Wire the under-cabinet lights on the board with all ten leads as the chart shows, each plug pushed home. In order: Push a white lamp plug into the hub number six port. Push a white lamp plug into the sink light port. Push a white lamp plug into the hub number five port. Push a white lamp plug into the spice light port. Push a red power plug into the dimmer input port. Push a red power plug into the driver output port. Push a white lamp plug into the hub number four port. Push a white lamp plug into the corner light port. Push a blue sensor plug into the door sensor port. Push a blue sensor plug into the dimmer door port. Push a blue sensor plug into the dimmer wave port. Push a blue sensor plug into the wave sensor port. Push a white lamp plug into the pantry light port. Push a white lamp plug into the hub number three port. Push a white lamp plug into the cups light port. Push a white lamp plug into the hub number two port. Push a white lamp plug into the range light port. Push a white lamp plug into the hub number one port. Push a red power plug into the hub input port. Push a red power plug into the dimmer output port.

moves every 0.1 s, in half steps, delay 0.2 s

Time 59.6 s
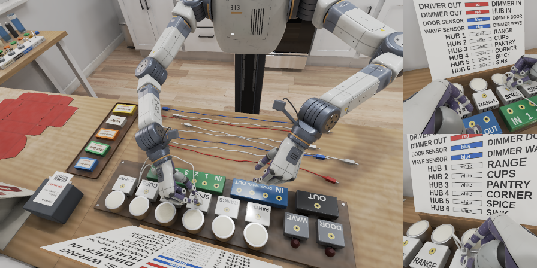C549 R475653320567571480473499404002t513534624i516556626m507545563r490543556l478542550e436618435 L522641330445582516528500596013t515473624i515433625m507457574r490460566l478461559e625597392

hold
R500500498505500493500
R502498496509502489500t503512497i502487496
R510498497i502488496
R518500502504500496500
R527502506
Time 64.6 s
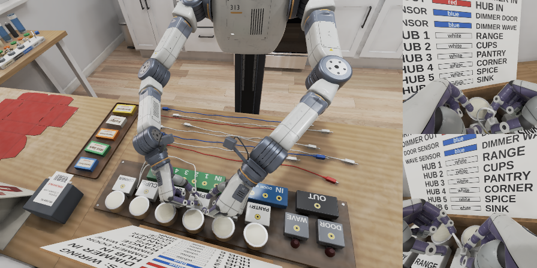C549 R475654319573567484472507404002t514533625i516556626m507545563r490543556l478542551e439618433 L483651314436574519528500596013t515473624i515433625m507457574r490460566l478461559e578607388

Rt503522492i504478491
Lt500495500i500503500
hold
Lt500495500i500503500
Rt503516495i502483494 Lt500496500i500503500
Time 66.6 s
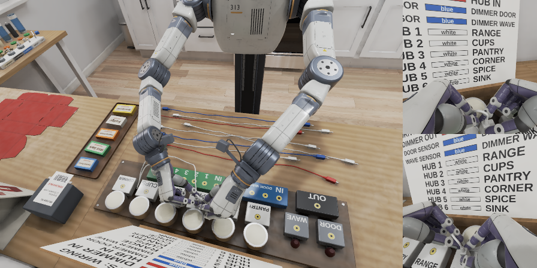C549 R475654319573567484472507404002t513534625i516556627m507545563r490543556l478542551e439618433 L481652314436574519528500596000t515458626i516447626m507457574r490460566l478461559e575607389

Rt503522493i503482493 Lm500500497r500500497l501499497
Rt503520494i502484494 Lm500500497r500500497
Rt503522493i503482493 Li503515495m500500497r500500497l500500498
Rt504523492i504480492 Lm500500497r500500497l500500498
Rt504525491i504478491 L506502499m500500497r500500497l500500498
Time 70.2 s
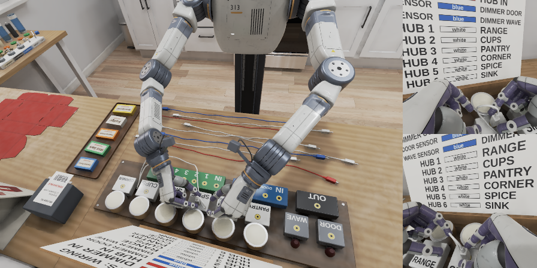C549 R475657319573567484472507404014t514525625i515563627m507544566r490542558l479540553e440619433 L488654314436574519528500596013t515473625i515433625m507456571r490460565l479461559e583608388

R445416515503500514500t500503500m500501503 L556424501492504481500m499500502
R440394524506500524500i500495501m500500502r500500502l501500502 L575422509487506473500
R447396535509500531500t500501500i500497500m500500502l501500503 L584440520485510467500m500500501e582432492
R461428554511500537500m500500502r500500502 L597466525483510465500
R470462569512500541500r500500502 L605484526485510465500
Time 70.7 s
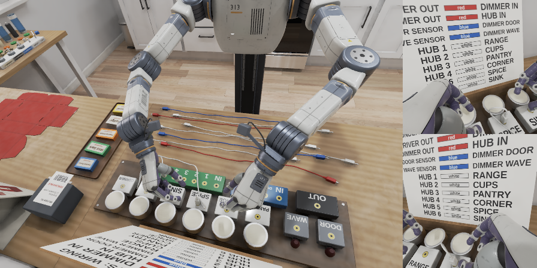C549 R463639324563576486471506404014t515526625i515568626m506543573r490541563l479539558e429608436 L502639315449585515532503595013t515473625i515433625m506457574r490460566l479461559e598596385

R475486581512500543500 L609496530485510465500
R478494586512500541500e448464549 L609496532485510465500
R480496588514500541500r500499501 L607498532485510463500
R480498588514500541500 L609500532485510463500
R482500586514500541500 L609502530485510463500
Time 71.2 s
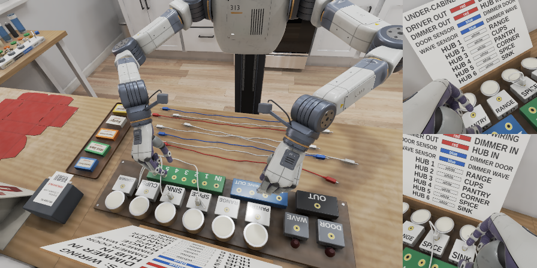C549 R456634340538592492469505405014t515527624i515567626m506543574r490541565l479539560e418600444 L526637321473596506539505592013t515473625i515433625m507457574r490460566l479461559e615589388

R480502584514500541500 L609502530485508465500e573474531
R480506586514500541500 L607510530485508465500e570480536
R480514588514498541500 L605516530485508465500e564484536
R480532590514498541500 L603530531487510467500e560496537
R480546588514500541500 L601534529487508469500
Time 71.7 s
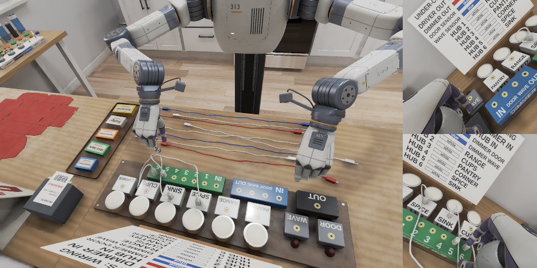C549 R450634361506600501466503406014t515527624i515567626m506543574r490540566l479539560e410594453 L552638328501600494546505588013t515473625i515433625m507457574r490460566l479461559e633583395

R480558590514500543500 L603542529487508469500
R482560588514500541500 L599544529485508469500
R485550572511500533500 L581534525487506473500
R487538551508500523500 L558526519492504481500
R492522527505500514500 L531514509
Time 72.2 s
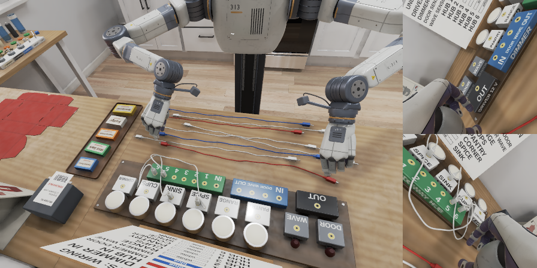C549 R443645382473596510466500406014t515527624i515567626m506543574r490540566l479539560e407595460 L577647335525595482553502585013t515473625i515433625m507457574r490460566l479461559e647584405

R497510510 L512508503500502496500
hold
L500500498
hold
R504504498496500502500
R510508495488500505500
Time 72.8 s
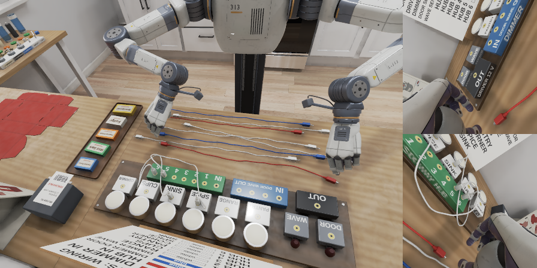C549 R442649387465593513466500406014t515527624i515567626m506543574r490540566l479539560e406596461 L583649337531593479555500584013t515473625i515433625m507457574r490460566l479461559e651585409

R518516494481500510500
R521522492475500514500e511518485
R523528490473500517500
R523534488471500517500
R521544490475502514500
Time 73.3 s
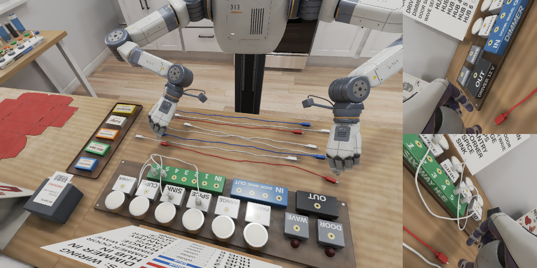C549 R444651386460591503466488407014t515527624i515567626m506543574r490540566l479539560e407599460 L583649337531593479555500584013t515473625i515433625m507457574r490460566l479461559e651585409

R517556492481500510500
R510558495489500507500
R504548498
R500532500
R500520500e502504498
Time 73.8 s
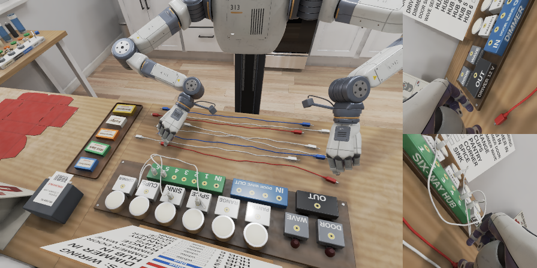C549 R448662383451586487468469411014t515527624i515567626m506543574r490540566l479539560e412607456 L583649337531593479555500584013t515473625i515433625m507457574r490460566l479461559e651585409

R500514502e502500498
R502506504
R503504510
R506502518
R508502521
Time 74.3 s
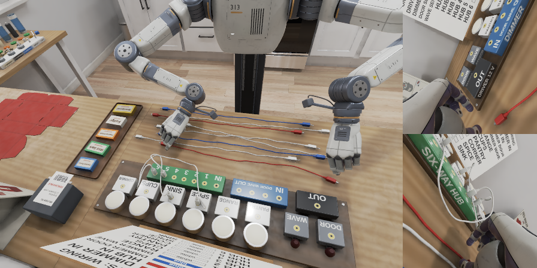C549 R448666383450586487468468411013t514527624i515567626m506543574r490540566l479539560e413609456 L583649337531593479555500584013t515473625i515433625m507457574r490460566l479461559e651585409

R508502521
R505500516t501497501
R503494508 L500500500
R498482500t502496501
R494462497502500498500
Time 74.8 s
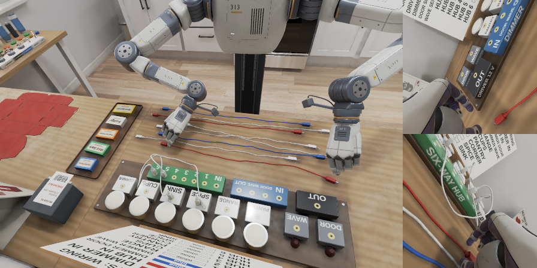C549 R450667387450586487468468411011t514529624i515567626m506543574r490540566l479539560e412610457 L583649337531593479555500584013t515473625i515433625m507457574r490460566l479461559e651585409

R485446493509500493500t500499500
R477436494521500488500t499501500e477450512
R469440495531500483500e477446514
R465448495534500481500e479444514
R470462497531500483500e485462513
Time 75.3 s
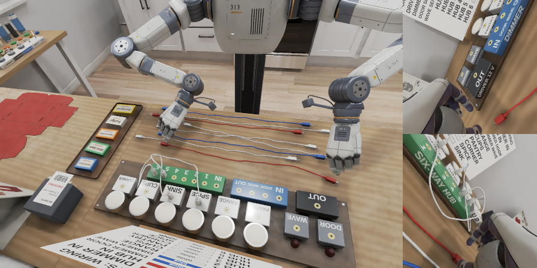C549 R447657387454589494467477408014t515526625i515567626m506543574r490540566l479539560e408602459 L583649337531593479555500584013t515473625i515433625m507457574r490460566l479461559e651585409

R476472498523498486500e491474511
R486484499515498491500e495486507
R492492499
hold
hold
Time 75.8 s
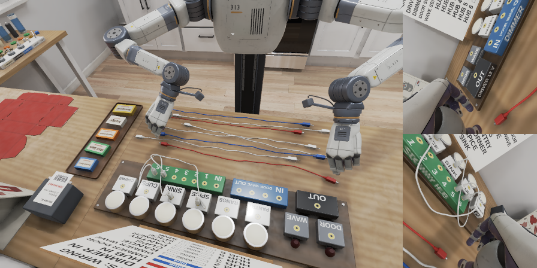C549 R442650387464593512466499406014t515526625i515567626m506543574r490540566l479539560e406596461 L583649337531593479555500584013t515473625i515433625m507457574r490460566l479461559e651585409

hold
R502512500503500510500 L498510502495500492500
R504524500508500517500 L496524502488500483500
R506538497511500527500 L494538505484502475500e476510478
R506542495513500531500 L496544504481502472500
R508546497513500535500 L495546507479502470500
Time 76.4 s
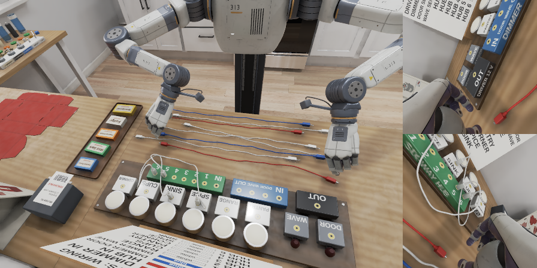C549 R442652387459590515466500406014t515526625i515567626m506543574r490540566l479539560e409598457 L583651337537590476555500584013t515473625i515433625m507457574r490460566l479461559e649586407

R508546497513500535500 L495546507479500470500
R508544497511500533500 L494542505481502472500
R506540497509500529500 L494538503484502475500
R504536500506500518500 L496536502488502483500
R502536500503500508500e515512487 L498536502
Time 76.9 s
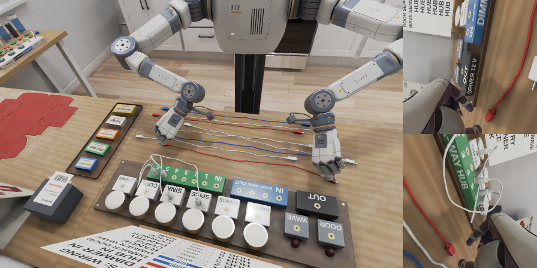C549 R442661386438575523466500406014t515526625i515567626m506543574r490540566l479539560e416602447 L583660338555575463556500583013t515473625i515433625m507457574r490460566l479461559e642591402

R500528500 L502528500
R500522500 L500522500
R500514500 L500514500
R500508500
L500504500
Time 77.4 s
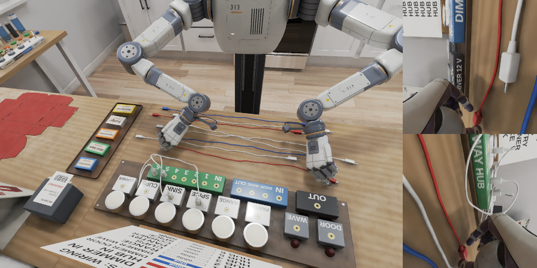C549 R442668386432569524466500406014t515526625i515567626m506543574r490540566l479539560e420606444 L582667338560569459556500583013t515473625i515433625m507457574r490460566l479461559e638595399

Rt501500499
Rt501507500i501494500 Lt500494500i500505500
Rt501506500
Ri501494500 Lt500494500i500505500
Rt500506500i500493500 Lt500495500i500505500
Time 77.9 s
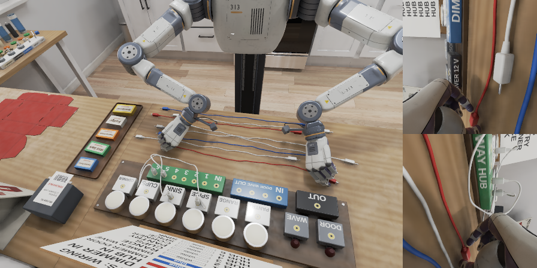C549 R442669386432569524466500406012t514528625i515566626m506543574r490540566l479539560e420606444 L582669338560569459556500583012t515472625i515434626m507457574r490460566l479461559e638596399

Ri500493500 Lt500495500i500505500
Rt500506499i501492499 Lt501495500i501506500
Ri501493498 Lt501496499i501504499
Rt501511496i502487495m500500498r500500498l500500498 Lt501490496i502511496m500500498r500500498l500500499
Rt502518493i503481492m500500497r500500497l500500497 Lt501486494i502514494m500500497r500500497l501500497
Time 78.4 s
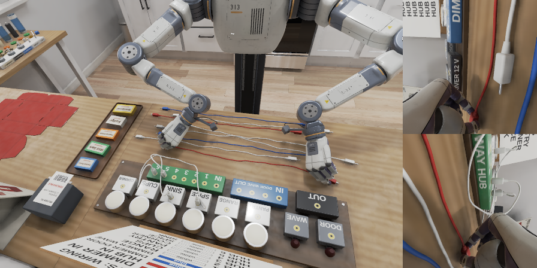C549 R443668386432569524466500406002t515535625i515560627m506543574r490540566l479539560e420606444 L582668338560569459556500583002t515465625i515440626m506456574r490460566l479461559e638596399

Rt503519493i504480492m500500497r500500497l501500497 Lt500491497i501509497m500500497r500500497
Rt502519493m500500497r500500497l501501497 Lt501491497m500500497r500500497l501499497
Rm500500497r500500497 Lt501492498m500500497r500500497
Ri502480492m500500497r500500497l500500498 Lm500500497r500500497l500500498
Rm500500497r500500497l500500498 Lm500500497r500500497l500500498
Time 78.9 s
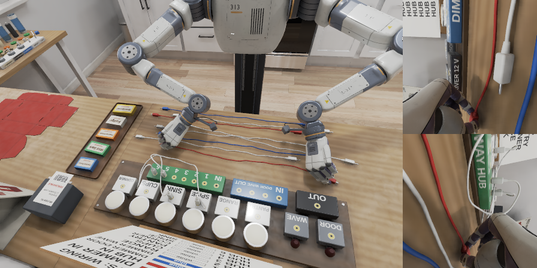C549 R442668386432569524466499406000t515536624i518558626m506543571r490540562l479539557e420606444 L582669338560569459556500583001t515465624i516441626m507456571r490460562l479461556e638596399

hold
Rt504518494m500500497r500501498l500501498 Lm500500497r500499498l500499498
hold
Rt505518494m500500497r500501498l500501498 Lm500500497r500499498
hold
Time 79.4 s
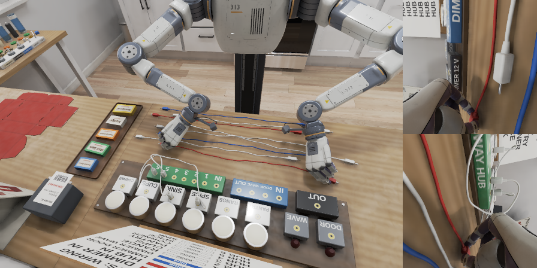C549 R442668386432569524466499406000t514537624i518558626m507544566r490540558l479540553e420606444 L582669338560569459556500583001t515465624i516442626m507456566r490459558l479460553e638596399

Lm500499498r499499499l500499499
Rt505518493m500501499r499501499l500501499
Rt504514495i501485494
Rt501505499i500495499r500501500 Lt502491497r500498499
Rt499499500i500501500m500499501r501499501l500499501
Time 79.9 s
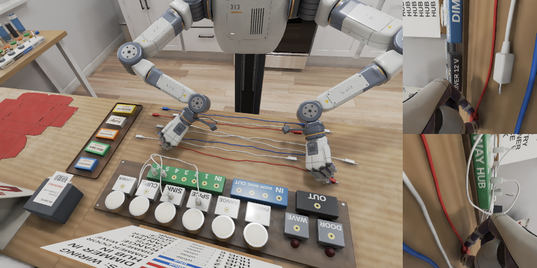C549 R442668386432569524466499406000t515536624i518558626m507544563r490542556l478541551e420606444 L582669338560569459556500583002t515465624i516442626m507455563r490458557l478459551e638596399

Rt499497500i500503500 L500500500
Rt500496500i501505500
Rt500496500i499505500m500501504r500499504l501498502
Ri498506500m500500504l501499505
Rt500499500m500500505r499500506
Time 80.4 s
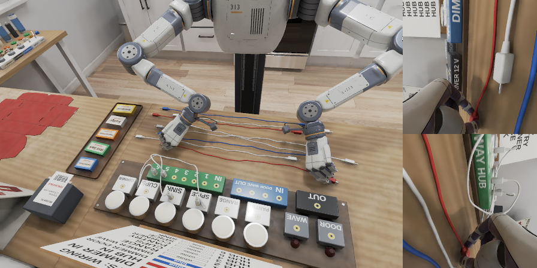C549 R442668386432569524466500406005t515532625i517560625m507543564r491541557l478541552e420606444 L582668338560569459556500583001t515465624i516441626m507455563r490457556l478459551e638596399

Ri498504500l500500503
R500502500m500500502r499501503l500499502
Ri499501500m500500502r500500502l500500502
Rt501501499i500498500m500500502r500500502
Rt501507500i501495500m500500504l500500502
Rt501506500i501494500r500500501
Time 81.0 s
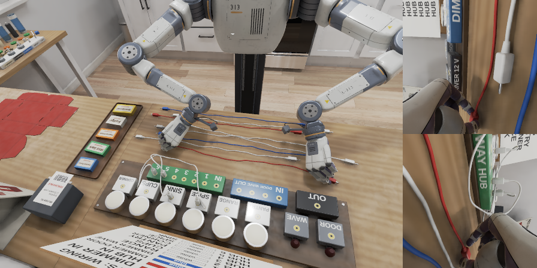C549 R443669386432569524466500406010t514530625i515566625m507543571r490540565l478539558e420606444 L582668338560569459556500583001t515465624i516441626m507455563r490457556l478459551e638596399

Ri501494500
Rt501506500i501493500
Rt500505500i501493500
Rt501503499i501494498
Rt501510496i502487495m500500498r500500498l501500498
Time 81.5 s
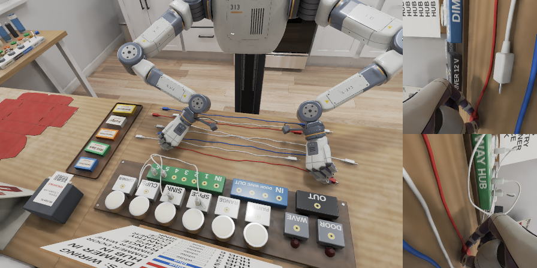C549 R443668386432569524466500406001t515536625i515561627m507543574r490540566l478539560e420606444 L582668338560569459556500583001t515465624i516441626m507455563r490457556l478459551e638596399

Rt502517493i503481492m500500497r500500497
Rt502520492i503481492m500500497r500500497l501501497
Ri503480492m500500497r500500497
Rm500500497r500500497l501500497
Rm500500497r500500497l500500498
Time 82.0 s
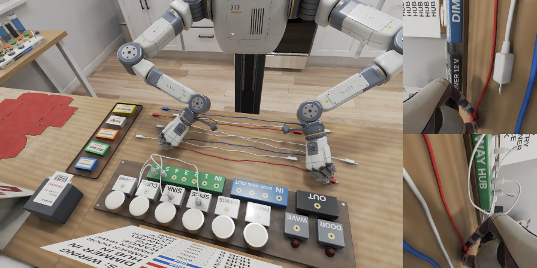C549 R443669386432569524466500406000t515537624i515560626m507544571r490540563l479539557e420606444 L582669338560569459556500583001t515465624i516441626m507455563r490457556l478459551e638596399

Rm500500497r500500497l500500498
Rm500500497r500501497l500500498
hold
Rm500500497r500501498l500501498
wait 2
R504478500500500498500m500501498r499501499l500501499 L496474500502498502500e506480499
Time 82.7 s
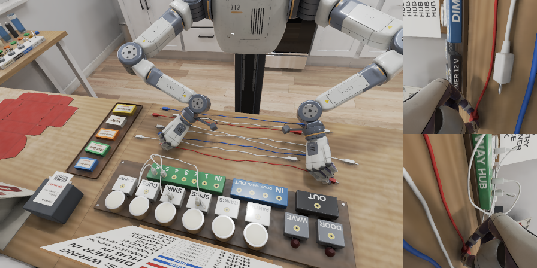C549 R443669386432569524466500406000t515537624i515560626m507544565r490541557l479540552e420606444 L582668338560569459556500583001t515465624i516441626m507455563r490457556l478459551e638596399

R510452497499500494500 L490446503503498506500e510466501
R516420495497500488500t502516494i503483494r500501499l500501499 L480410504505498516500t501491498i502509497
R522404494494500482500t501510497i502488497r500501499 L473396509510496523500t500492498
R529396491492500475500t501508497i502490497 L469392509515496531500i501508497
R535398489489498469500e483456510 L469400509517494535500
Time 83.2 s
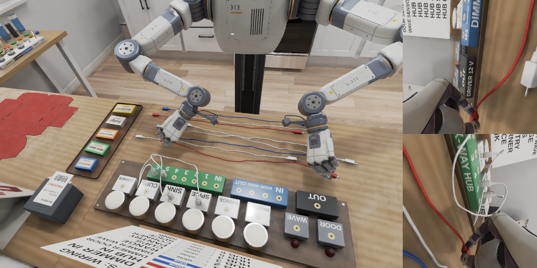C549 R445659386436573523466501406000t515537624i516560626m507545563r490542556l478542551e419603444 L580658338556574462555501583002t515465624i516442626m507455563r490457556l478459551e640591400

R541408486489498465500 L476420506517494537500
R547420484489498465500t501510497i501491497 L484434503517494537500
R554434479489500463500 L496452502517494537500
R558444475489500465500e503496494 L502464500517494537500e530486525
R562452472489500463500e509492487 L506474499517494537500
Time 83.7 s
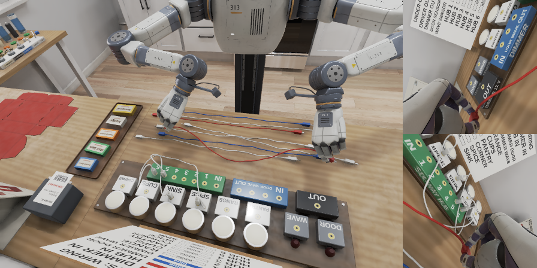C549 R455638383456589516468501405001t515536624i516559626m507545562r490543556l478542551e415594446 L573638341534591475551505586002t514465624i516442625m507455563r490457556l478459551e646583404

R564456472489498465500 L506476499517494537500
R566458472487498465500 L508478499518494539500t502491498
R568460472487498465500 L508476499518494539500
R573466469489500465500 L510478499517494537500
R583472466489500465500 L508478499517494537500
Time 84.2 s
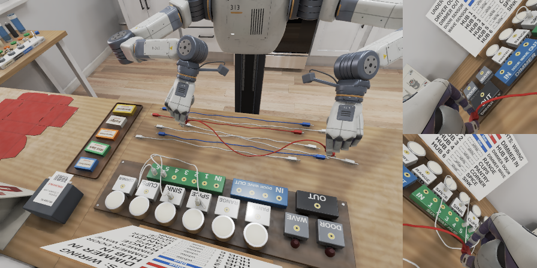C549 R472626375486599505469501405001t515536624i516560626m507545562r490543556l478542551e418593442 L573632341503599490543508590002t515465625i516441625m507455563r490457556l478459551e654582412

R591482465489498469500e535510465 L508478499517494537500
R595490465489498471500 L508480499518494539500e519498526
R597496465491498473500 L508480499517494537500
R599498465491500473500 L508480499517494537500
R599500463492500475500 L506482499517494537500
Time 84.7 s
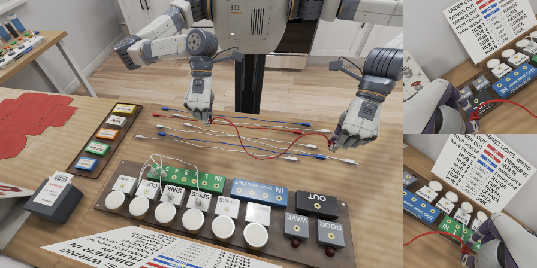C549 R495622367512599498471501404001t515536624i516560626m507545562r490543556l478542551e427596434 L574626341473596503537507593001t515465625i516441625m507455563r490457556l478459551e659582418

R599500463490500475500 L506484495518494539500
R599500463490498475500 L498498478517494537500
R597502465489498473500t502510497i502489497e554522471 L492512455515494535500
R592510457489500473500i501490497 L479536430513496527500
R582524450491500473500t502511497i502488496 L472552412510496521500
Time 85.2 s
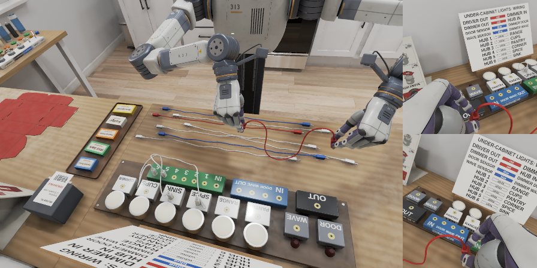C549 R516622360530595492471501404001t515536624i516560626m507545562r490543556l478542551e438601427 L574624340448585513531504595001t515465625i516441625m507455563r490457556l478459551e660584420

R551548441492500475500t502513496i502487495 L467562405507498515500e433536432
R516568436492500479500t502515495i502485495 L467568405505496514500t502489496i502510497e425542433
R490584435492500483500t503517494i503484494 L472578418503496510500t502487495i502512496e429548444
R480584438493500485500t502519493i503482493 L476590438503498508500t502486495i502514495
R481574450495500486500t502520493i503481493 L487586463t502485494i502516494
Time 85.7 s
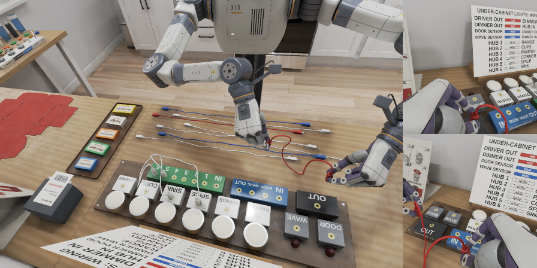C549 R531631347548587487472501404001t515536624i516559626m507545562r490543556l478542551e448609424 L567636319435574517528502596001t515464624i516441625m507455563r490457556l478459551e648592407

R485554463495500490500 L494568482t502483494i503517494
R490528481497500494500t503519493 L502536496500498500500t502482494i503518493
Rt503516494i503483493 L502514502t501488496i502513496
Rt502510497i502488496 Lt501493498i501508498
Rt502508498i502490497
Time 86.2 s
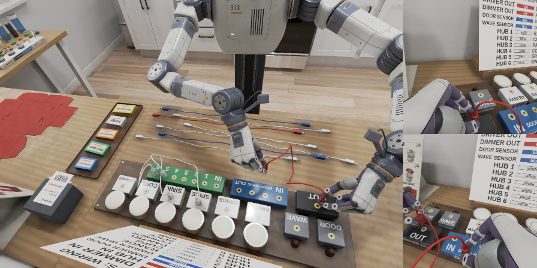C549 R528644337555582484472500404000t515537624i515560626m507545562r490543556l478542551e449618427 L565651313433572518527502596001t515464624i516441625m507455563r490457556l478459551e638603401

Rt501509497
hold
L500500500
R500500500 L500506500499500506500
L502514500499502510500
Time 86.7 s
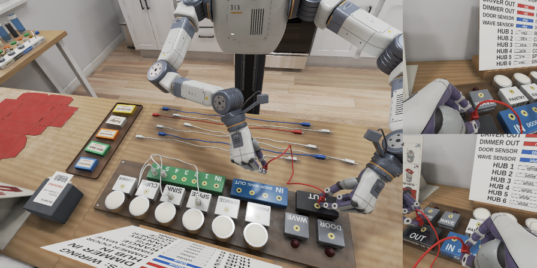C549 R528644337555582484472500404001t515537624i516560626m507545562r490543556l478542551e449618427 L565651313433572518527502596001t515464624i516441626m507455563r490457556l478459551e638603401

L502518500
L502514498500500504500
L498510500
L500510500
L500510500
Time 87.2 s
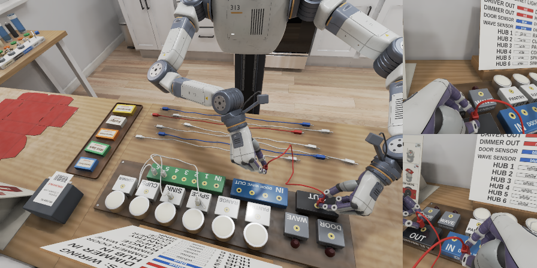C549 R528644337555582484472500404001t515537624i516560626m507545562r490543556l478542551e449618427 L565654313430569518528503596001t515464624i516441626m507455563r490457556l478459551e637606401

L500510500
L500508500
hold
Lt500490497i502511496
Lt500489496i502513495
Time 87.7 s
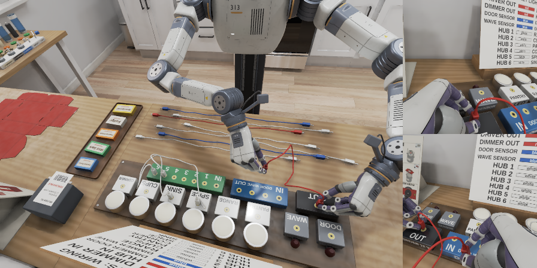C549 R528644337555582484472500404001t515537624i516560626m507545562r490543556l478542551e449618427 L565655313430569517527504596001t516464624i516441626m507455563r490457556l478459551e637607401

Lt501487496i503515495
Lt501480493i503520492
L500508502t502475490i505524489
L500512502
L500516502i505525489
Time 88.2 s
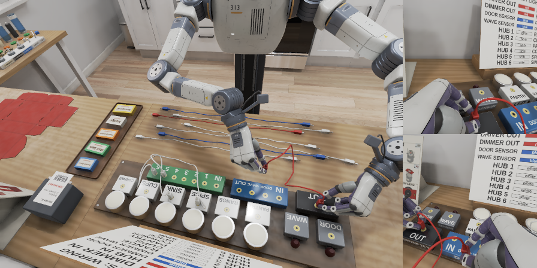C549 R528644337555582484472500404001t515537624i516560626m507545562r490543556l478542551e449618427 L565655313430569517527504596000t516464624i516442625m507455563r490457556l478459551e637607401

L498518500
L498520500
L498522502
L500524502
hold
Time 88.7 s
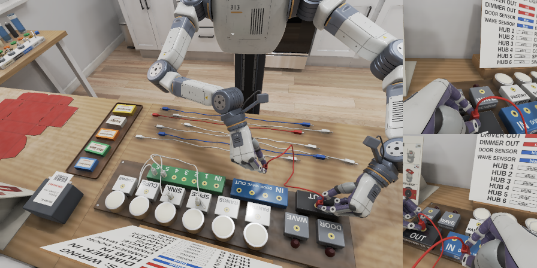C549 R528644338555582484472500404001t515537624i516560626m507545562r490543556l478542551e449618427 L565656312429569517527504596000t517463624i516442625m507455563r490457556l478459551e636608401

hold
Lt499476490
hold
R502502496 Lt499482493i503519492
R505500487498500498500 L500510502t500494498i501507498
R512496477495500494500 L500502502t500501500i500499500
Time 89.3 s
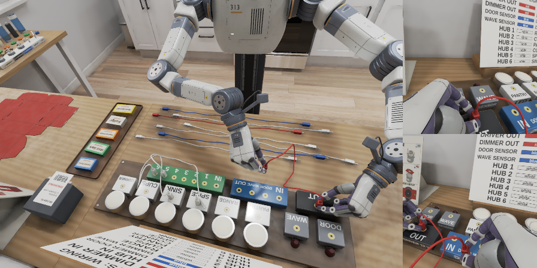C549 R528644338555582484472500404001t515537624i516560626m507545562r490543556l478542551e449618427 L565657313429569517527504596000t517464624i516442625m507455563r490457556l478459551e636609401

R519494464495500492500 L498500502t500503500i500497500
R522492458493498491500 L498498500t500505500i500496500
R524490454491498489500e531492485 Lt499509500i499492500m500502503r500502503l500500503
R524494454491500487500 L502494500t498506500i499494500m500501504r500501503l500501503
R524504456491500489500t502510497 L510488497m500501508r500502506l501502506
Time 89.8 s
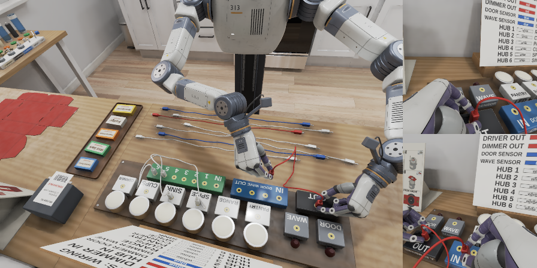C549 R531642331559578482473498404001t515537624i516560626m507545562r490543556l478542551e453618425 L565657313430569518528503596007t517468624i516438626m507455563r490457556l478459551e636609401

R522520460493500491500t502512496i501487496 L522476494r500501504
R515534470495500492500t503514495i502485495 L539450488i500501500m499500503r500500502l500500503e518470502
R510544483t502512496i502487496 L551424487500500498500m499500502r500500502l500500502e527454506
R503542494498502496500t502514495i502486495 L554404493499500494500m500500502r500500502
R502532498t501509498i501490497 L547400506499500490500r500500502
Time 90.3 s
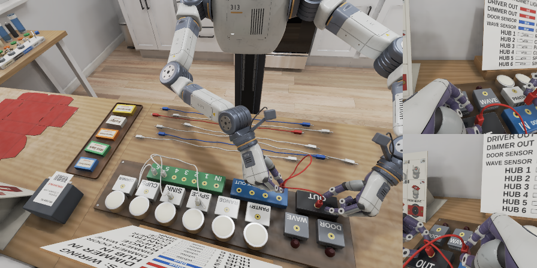C549 R537646322566572478473495404000t516537624i516559626m507545562r490543556l478542551e462618423 L570651311430569517527504596013t515473624i515433626m506457571r490459562l478460558e638606402

R498518498 L537420533498500482500m500500502r500500502l501500501
Rt501509497 L531448555496500474500
R500500500 L522486560496500474500r500501501
L512510547498500482500m500499501r500501501
L504518526501502490500
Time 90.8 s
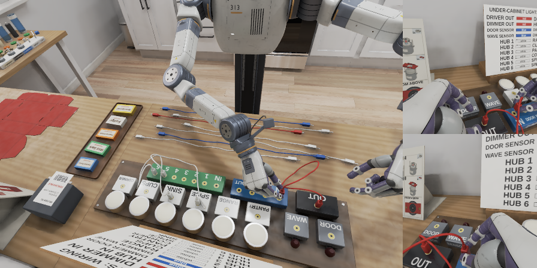C549 R537651321566571477472495404001t516536625i515560626m507545562r490543556l478542551e464621424 L580634318440578516527502596013t515473624i515433626m506457574r490459565l479461559e648593407

hold
hold
L500500500
hold
hold
